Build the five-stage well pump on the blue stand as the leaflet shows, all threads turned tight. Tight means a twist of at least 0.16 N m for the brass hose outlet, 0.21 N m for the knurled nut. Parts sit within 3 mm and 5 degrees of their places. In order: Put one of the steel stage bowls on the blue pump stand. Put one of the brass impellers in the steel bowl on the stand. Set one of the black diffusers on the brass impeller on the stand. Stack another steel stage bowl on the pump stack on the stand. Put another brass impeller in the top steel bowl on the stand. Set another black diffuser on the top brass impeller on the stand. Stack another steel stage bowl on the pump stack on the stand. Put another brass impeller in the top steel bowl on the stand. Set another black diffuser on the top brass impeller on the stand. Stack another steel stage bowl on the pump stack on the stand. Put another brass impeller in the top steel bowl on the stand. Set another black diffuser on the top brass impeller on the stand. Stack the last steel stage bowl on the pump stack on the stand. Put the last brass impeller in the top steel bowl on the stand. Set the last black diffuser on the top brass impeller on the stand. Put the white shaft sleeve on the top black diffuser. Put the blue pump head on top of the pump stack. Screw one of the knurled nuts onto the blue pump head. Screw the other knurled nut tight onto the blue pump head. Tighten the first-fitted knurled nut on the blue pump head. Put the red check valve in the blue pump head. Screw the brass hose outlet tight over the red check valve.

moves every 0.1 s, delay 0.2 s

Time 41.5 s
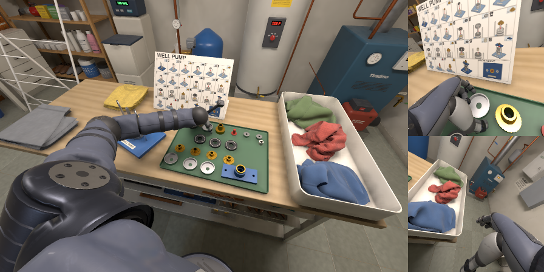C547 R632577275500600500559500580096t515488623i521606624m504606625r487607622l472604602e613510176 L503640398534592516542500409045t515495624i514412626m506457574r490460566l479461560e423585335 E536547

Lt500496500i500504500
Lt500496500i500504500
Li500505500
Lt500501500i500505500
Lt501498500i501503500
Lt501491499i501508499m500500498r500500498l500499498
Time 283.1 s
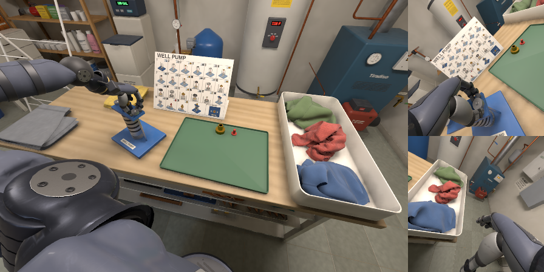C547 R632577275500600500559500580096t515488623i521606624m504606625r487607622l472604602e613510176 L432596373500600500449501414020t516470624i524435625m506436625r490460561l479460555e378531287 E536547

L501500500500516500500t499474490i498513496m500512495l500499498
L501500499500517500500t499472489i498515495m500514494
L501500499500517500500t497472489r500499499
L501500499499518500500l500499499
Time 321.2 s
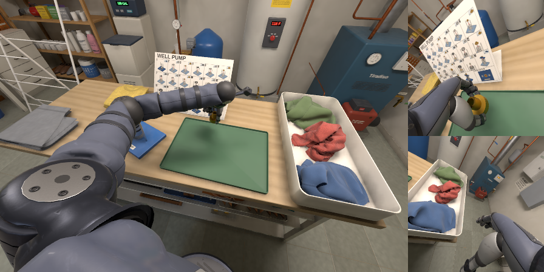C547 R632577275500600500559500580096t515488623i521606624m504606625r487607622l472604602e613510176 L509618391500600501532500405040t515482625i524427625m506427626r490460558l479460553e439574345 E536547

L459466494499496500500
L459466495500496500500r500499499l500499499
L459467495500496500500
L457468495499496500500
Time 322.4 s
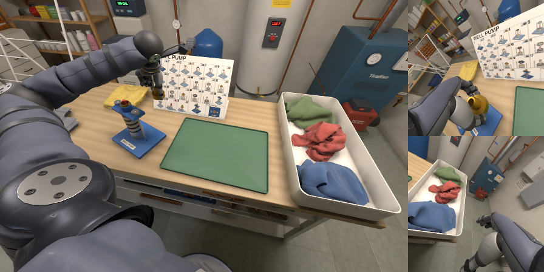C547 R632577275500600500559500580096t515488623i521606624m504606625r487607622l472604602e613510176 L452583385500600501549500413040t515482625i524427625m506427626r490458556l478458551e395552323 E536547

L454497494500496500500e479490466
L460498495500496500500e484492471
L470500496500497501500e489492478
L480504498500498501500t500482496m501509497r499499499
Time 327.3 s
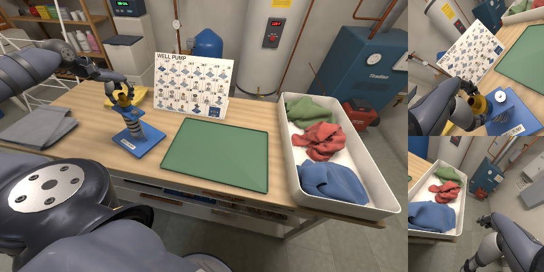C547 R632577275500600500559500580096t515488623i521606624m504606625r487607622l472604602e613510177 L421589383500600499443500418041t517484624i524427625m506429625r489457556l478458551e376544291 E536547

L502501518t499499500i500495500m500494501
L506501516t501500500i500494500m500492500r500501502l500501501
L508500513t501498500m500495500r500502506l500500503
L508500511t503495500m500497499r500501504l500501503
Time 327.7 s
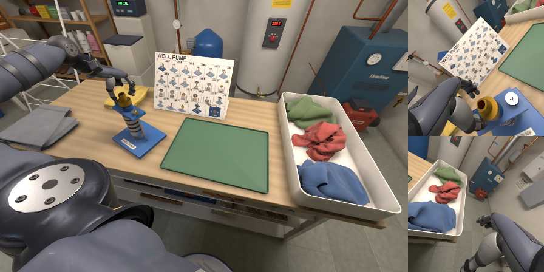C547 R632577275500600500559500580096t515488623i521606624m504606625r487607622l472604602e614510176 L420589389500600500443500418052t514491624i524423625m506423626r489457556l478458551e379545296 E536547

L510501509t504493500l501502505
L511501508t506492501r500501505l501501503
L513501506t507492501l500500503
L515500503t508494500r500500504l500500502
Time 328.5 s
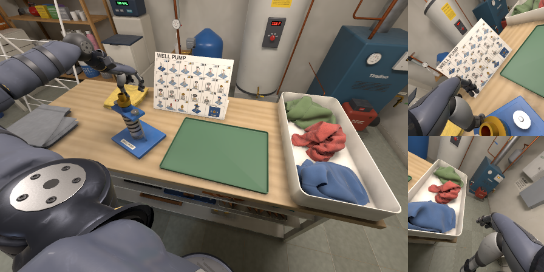C547 R632577275500600500559500580096t515488623i521606624m504606625r487607622l472604602e613510176 L428589395500600500443500418048t514482624i524419625m506418625r490460566l478461558e382546303 E536547

L508501491t503506500e498501496
L507501489t501507500e497502494
L504500488t500507500
L501500488t499508500
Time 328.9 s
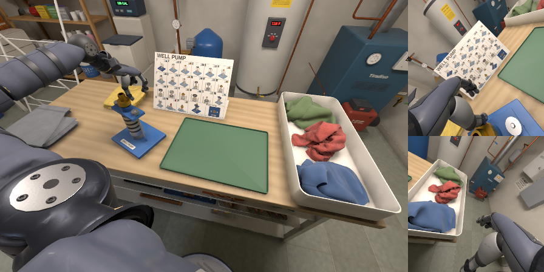C547 R632577275500600500559500580096t515488623i521606624m504606625r487607622l472604602e613510176 L432589392500600500443500418050t519483624i524419625m506418625r490460566l479460559e381546303 E536547

L499500488t498508500
L496500488t497508500
L494500489t496506500
L491500491t495506500
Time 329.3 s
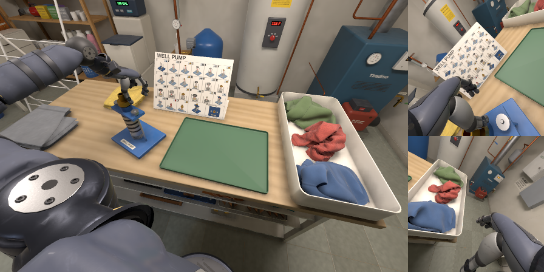C547 R632577275500600500559500580096t515488623i521606624m504606625r487607622l472604602e613510176 L432589387500600500443500418054t520488624i524419625m506418625r490460566l479460559e380546299 E536547

L489500493t494505500
L488500495t494503500
L487500498t493501499
L487500500t494499499
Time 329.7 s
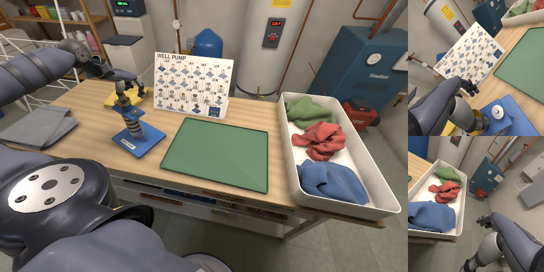C547 R632577275500600500559500580096t515488623i521606624m504606625r487607622l472604602e613510176 L429589384500600500443500418059t518492625i524419625m506418625r490460566l479460559e378545295 E536547

L487500503t494497499
L488500505t495496500
L489500508t495494500
L491500510t497493500
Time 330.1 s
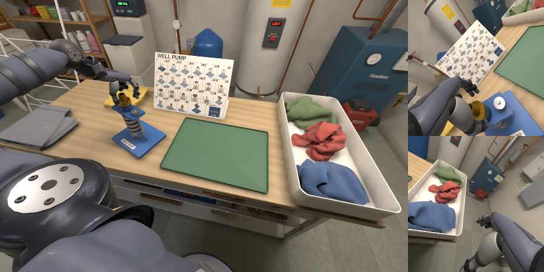C547 R632577275500600500559500580096t515488623i521606624m504606625r487607622l472604602e613510177 L424589383500600500443500418061t515494624i524419625m506418625r490460566l479460559e377545293 E536547

L494501512500501500500t498492500
L497501513t499492500
L499500513t501491500
L501500513t502491500
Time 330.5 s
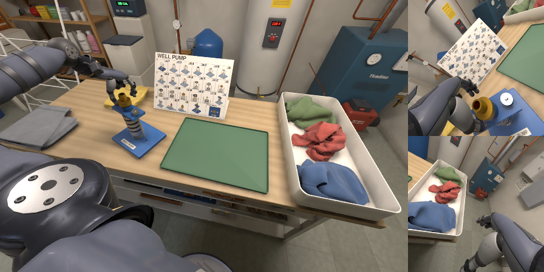C547 R632577275500600500559500580096t515488623i521606624m504606625r487607622l472604602e613510177 L421589387500600500443500418059t511493624i524419625m506418625r490460566l479460559e378545294 E536547

L505500513t504491500
L507500512t505492500
L510500510t506493501
L511500508t507495501
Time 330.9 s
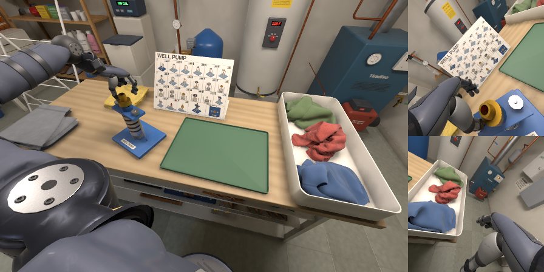C547 R632577275500600500559500580096t515488623i521606624m504606625r487607622l472604602e613510176 L421590391500600500443500418055t510489624i524419625m506418625r490460566l479460559e380546299 E536547

L513499505t507497501
L513499503t507500500
L514500500t507502500
L513500498t507504500
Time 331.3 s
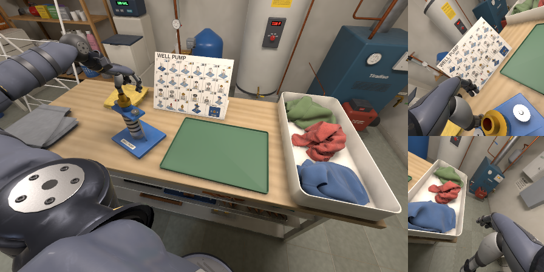C547 R632577275500600500559500580096t515488623i521606624m504606625r487607622l472604602e613510176 L425590395500600500442500418048t512482624i524419625m506418625r490460566l479460559e381547302 E536547

L512499495t506505500
L511499493t504507500
L509500491t503508500
L506501489t502508500
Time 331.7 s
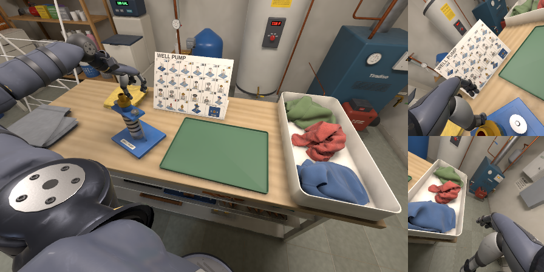C547 R632577275500600500559500580096t515488623i521606624m504606625r487607622l472604602e613510176 L430589394500600500442500418049t518482624i524419625m506418625r490460566l479460559e382547304 E536547

L503501488t500508500
L501501487
L498501488t497508501
L496501489
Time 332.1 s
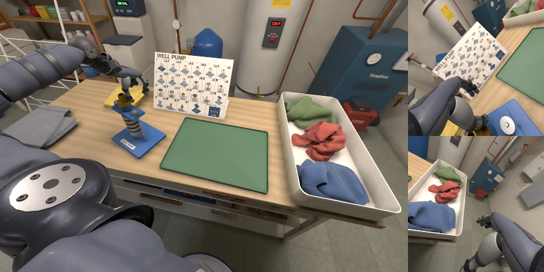C547 R632577275500600500559500580096t515488623i521606624m504606625r487607622l472604602e613510176 L433589390500600500443500418052t520486624i524419625m506418625r490460566l479460559e380546301 E536547

L494501490t495506500
L491500491
L489500492t494504499e496503490
L488500494t494503500e497503492
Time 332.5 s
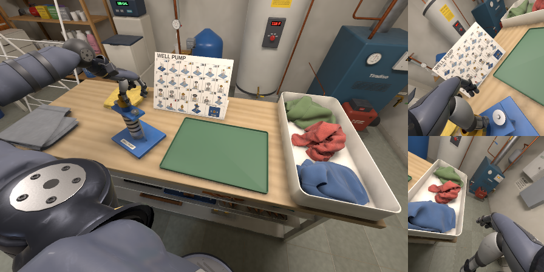C547 R632577275500600500559500580096t515488623i521606624m504606625r487607622l472604602e613510176 L432590386500600500443500418057t519490625i524419625m506418625r490460566l479460559e379545297 E536547

L487500498t493501500
L487501500t494499500
L487501503t494497499
L488500505t495496499
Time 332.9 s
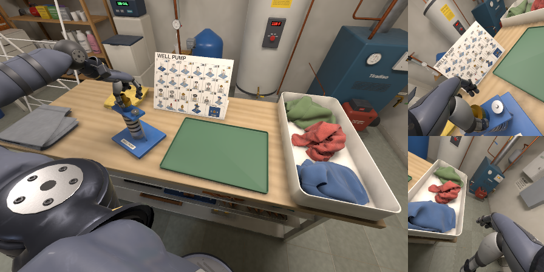C547 R632577275500600500559500580096t515488623i521606624m504606625r487607622l472604602e613510177 L427590383500600500443500418061t516494625i524419625m506418625r490460566l479460559e377545294 E536547

Lt496495499
L497500503t497494500
Lt498493500
Lt499492500
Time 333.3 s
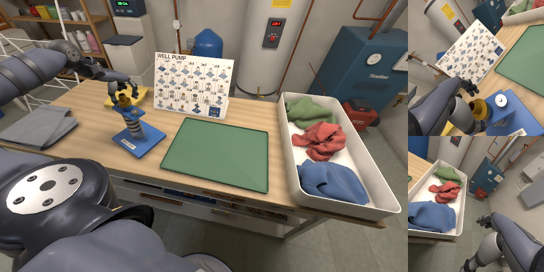C547 R632577275500600500559500580096t515488623i521606624m504606625r487607622l472604602e613510177 L423590384500600500443500418060t513493624i524419625m506418625r490460566l479460559e377545293 E536547

Lt499492500
L500500503t500491500
L497500506t500490500
L495500509t501490500
L496500512t501489500
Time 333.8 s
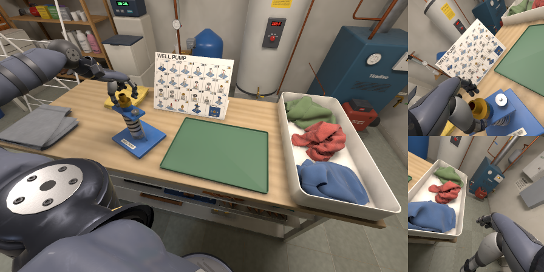C547 R632577275500600500559500580096t515488623i521606624m504606625r487607622l472604602e613510177 L423590384500600500443500418059t513492624i524419625m506418625r490460566l479460559e377545293 E536547

L498501513t501489500
L500501514
L503500514t503489500
L506500513t505490500
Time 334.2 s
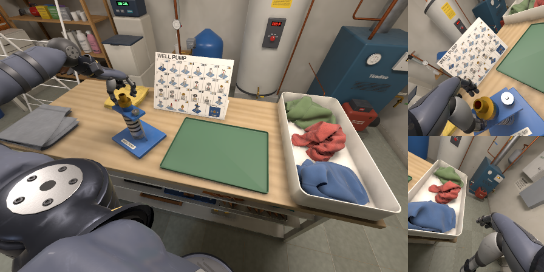C547 R632577275500600500559500580096t515488623i521606624m504606625r487607622l472604602e613510177 L420590388500600500443500418057t512491624i524419625m506418625r490460566l479460559e378546295 E536547

L508500512
L510500510t507493500
L511500508t507496500
L513500505t507499500
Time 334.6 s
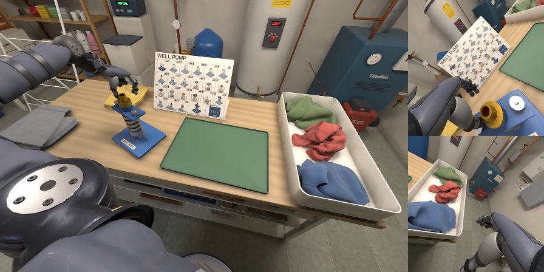C547 R632577275500600500559500580096t515488623i521606624m504606625r487607622l472604602e613510176 L421590392500600500442500418051t511484624i524419625m506418625r490460566l479460559e380547300 E536547

L513500503t506502500
L513500500t506504500
L513500498t505506500
L512500495t504507500
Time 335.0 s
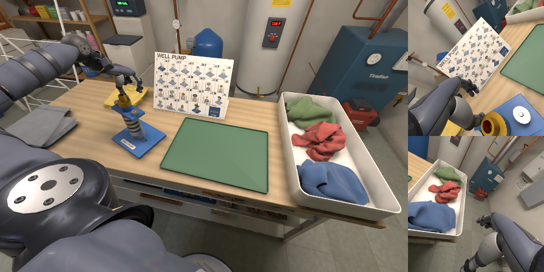C547 R632577275500600500559500580096t515488623i521606624m504606625r487607622l472604602e613510176 L426590395500600500443500418047t515480624i524419625m506418625r490460566l479460559e381547303 E536547

L511500493t503507500
L508500491t502508501
L506500489t501508501
L503500488t500508501
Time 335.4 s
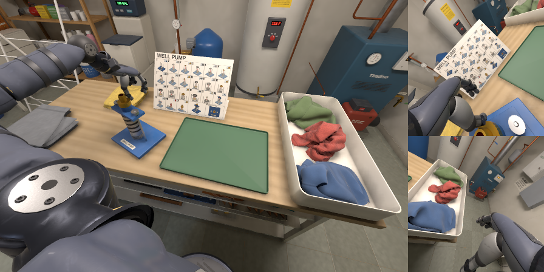C547 R632577275500600500559500580096t515488623i521606624m504606625r487607622l472604602e613510176 L431590394500600500442500418050t518483624i524419625m506418625r490460566l479460559e381547303 E536547

L501500488t499508500
L498501488t498508500
L496501488t497508500
L494501489t495507500
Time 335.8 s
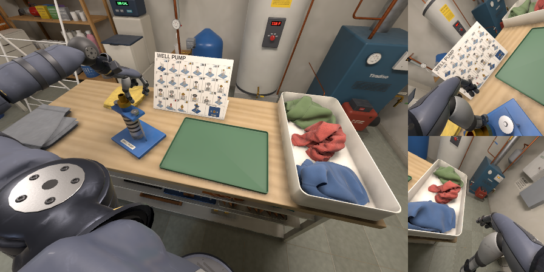C547 R632577275500600500559500580096t515488623i521606624m504606625r487607622l472604602e613510176 L433590389500600500443500418053t519486625i524419625m506418625r490460566l479460559e380546300 E536547

L491501491
L489501493t494504499
L488500495t494503499
L487500497t493501499
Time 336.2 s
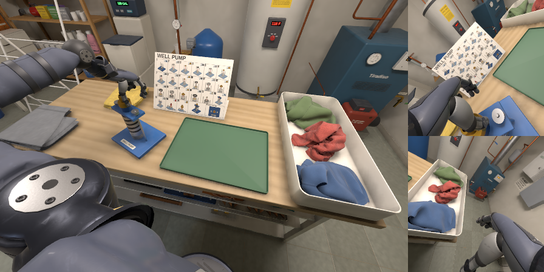C547 R632577275500600500559500580096t515488623i521606624m504606625r487607622l472604602e613510176 L431590385500600500443500418057t519491625i524419625m506418625r490460566l479460559e378545296 E536547

L486500500
L487500503t495497500
L488500504t496496500
L490500501t496494500
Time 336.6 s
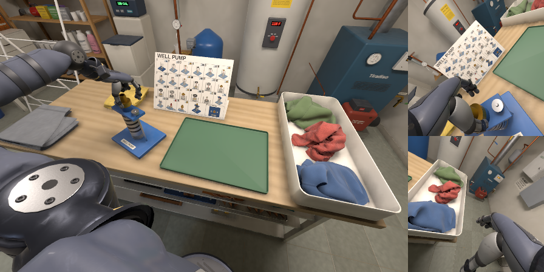C547 R632577275500600500559500580096t515488623i521606624m504606625r487607622l472604602e613510177 L426590383500600500443500418061t515494624i524419625m506418625r490460566l479460559e377544293 E536547

L493501496500499500500t498494500
L495500493500495500500t499494500
L497500494500489500500t502497500e497498489
L499499497500478500500t503499500e498495491
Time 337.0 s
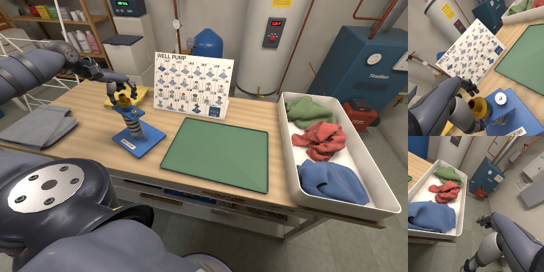C547 R632577275500600500559500580096t515488623i521606624m504606625r487607622l472604602e613510176 L422590383500600500443500418057t511490624i524419625m506418625r490460566l479460559e377544291 E536547

L499500499500468500500t503500500
L500500500500464500500
L501500500500463500500
L501499500500463500500e504500514
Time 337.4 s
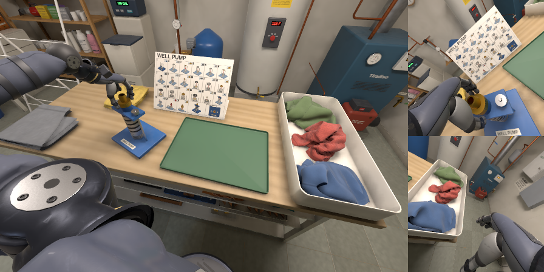C547 R632577275500600500559500580096t515488623i521606624m504606625r487607622l472604602e613510176 L421590381500600500471500404054t514487624i524419625m506418625r490460566l479460559e376541288 E536547

L500500500500463500500
L500500501500461500500
L501500501500462500500
L501500500500476500500
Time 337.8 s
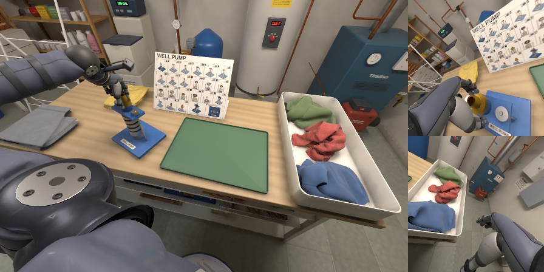C547 R632577275500600500559500580096t515488623i521606624m504606625r487607622l472604602e613510176 L421590381501600500524500403054t515488624i524419625m506418625r490460566l479460559e378540292 E536547

L500500500500491500500
hold
L500500499
Lt500496500i500504500m500504500
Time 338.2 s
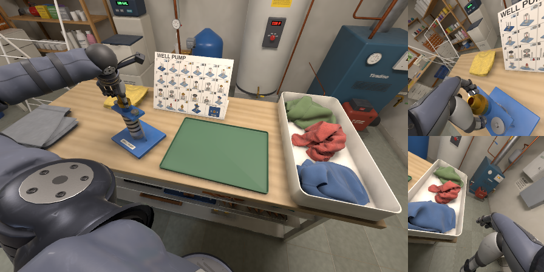C547 R632577275500600500559500580096t515488623i521606624m504606625r487607622l472604602e613510176 L421590381501600501557500418054t515488624i524419625m506418625r490460566l479460559e380542300 E536547

Lt500495500i500505500m500505500
L501500501500502500500t500495500i500505500m500505500
L501500501500503500500t500496500i500505500m500505500
L500500500500504500500t500496500i500505500m500505500
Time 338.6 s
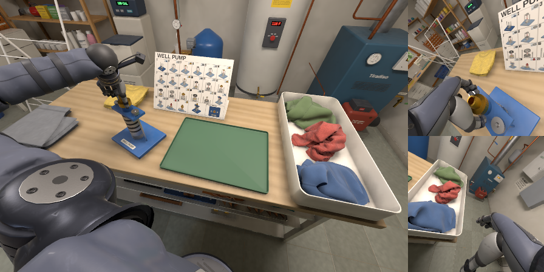C547 R632577275500600500559500580096t515488623i521606624m504606625r487607622l472604602e613510176 L421590381501600501557500418048t515485624i524422625m506421625r490460566l479460559e380542300 E536547

L500500499500507500500t501500500i500501500m501500500
L500500499500510500500t501492499i499504499m500503499r500500499l500500499
L501500499500517500500t500484497i499508498m500507498r500500497l500500497
L500499500500525500500t499479496i499511498m500510497
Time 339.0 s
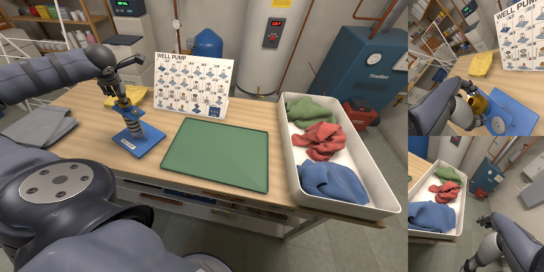C547 R632577275500600500559500580096t515488623i521606624m504606625r487607622l472604602e613510176 L421590382500600501552500414043t516483624i524425626m506425625r490460566l479460559e380541299 E536547

L500499500500530500500r500500497l501499498e494498481
L500499500500530500500t498479495i499512498m500511497r500500497l501499498
L500500500500523499500l501499498
L500500500500516499500t496479495i499511498r500500497l500500498
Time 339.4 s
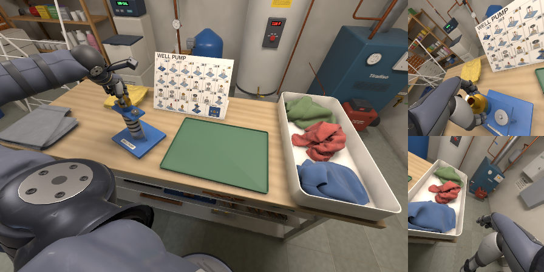C547 R632577275500600500559500580096t515488623i521606624m504606625r487607622l472604602e613510176 L421590382500600500521500402040t518480624i524426625m506425625r490460563l478460556e378540292 E536547

L500500500500498500500
Lt494479495r500499497l500500498
hold
L500500500
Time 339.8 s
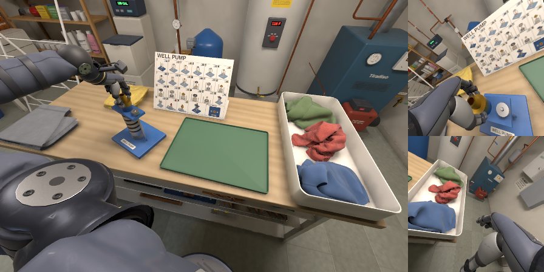C547 R632577275500600500559500580096t515488623i521606624m504606625r487607622l472604602e613510176 L421590382501600500502500400040t518481624i524426625m505426625r490460560l478460554e377539289 E536547

Lr500499498l500499498
Lt497483496i499508499m501508498r500499499l500499499
L499500500500498501500t499494499i500503499m500503499
L498500500500494501500t500501500i500499500m500499500r500501501l500501501
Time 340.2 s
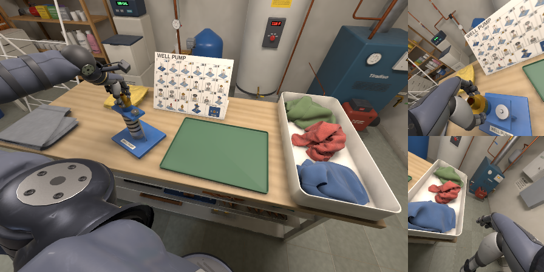C547 R632577275500600500559500580096t515488623i521606624m504606625r487607622l472604602e613510176 L421590382501600500506500400039t516481624i524426625m505426625r490459558l478459552e377539290 E536547

L499500500499482500500t500502500i500498500m500498500
L499500500499470500500t500503500i500497500m500497500
L499501500500469500500t500504500i500496500m500496500
L500501500500473500500t500505500i499495500m500495500r500500502l501501503
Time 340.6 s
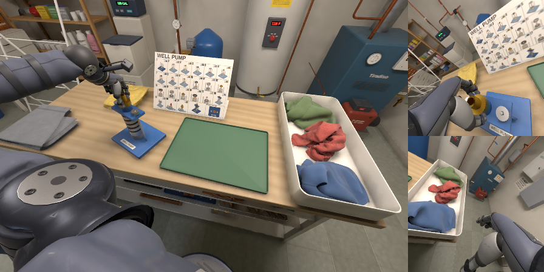C547 R632577275500600500559500580096t515488623i521606624m504606625r487607622l472604602e613510176 L421590382500600500518500402044t516483624i524424625m505424625r490460557l478459552e377539292 E536547

L501500500500484500500t499504500r500499505
L500499500500494501500t499502500m501498500r500500504
Ll500500502
Lr500500502
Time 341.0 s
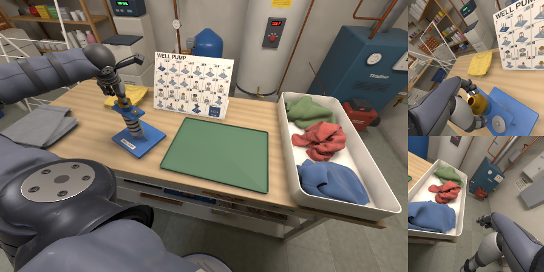C547 R632577275500600500559500580096t515488623i521606624m504606625r487607622l472604602e613510176 L421590381500600500553500415054t516488624i524419625m505419625r490460560l478460554e380541299 E536547

Lt500496500i500503500m500503500r500500504l500500504
L501501500500501500500t500495500i500505500m500505500
L502501500500502500500t500495500
L501500500500503500500t500496500i500505500m500505500
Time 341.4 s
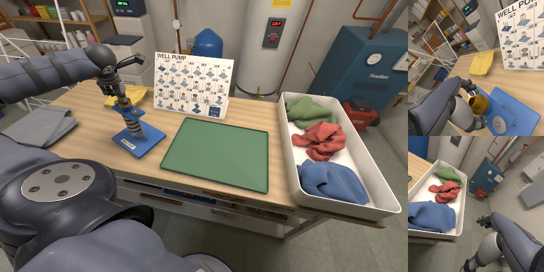C547 R632577275500600500559500580096t515488623i521606624m504606625r487607622l472604602e613510176 L421590381500600500554500416055t515488624i523419625m506418625r490460563l478460556e380541300 E536547

L500499500500505500500t500496500i500505500m500505500
L500499500500507500500t499496500i501500500m500499500
L500500499500509500500t500494499i500502499m500502499
L500500499500516500500t500486497i499506499m500506498r500500497l501500498e495500487
